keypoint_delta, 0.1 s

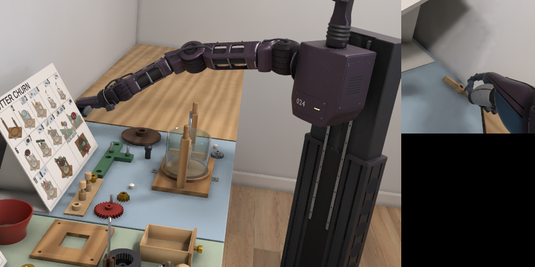R -358 682 1657, -34 94 4, -93 -34 11, 0, tips 27 66 79, 24 93 102, 4 34 54, -8 32 49, -19 32 46. Base. Camera 710, 4 38 92, 99 -10 0

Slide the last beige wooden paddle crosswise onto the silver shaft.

R501507498t500500500i500500500m500501500r500500501l500500500 B500500500
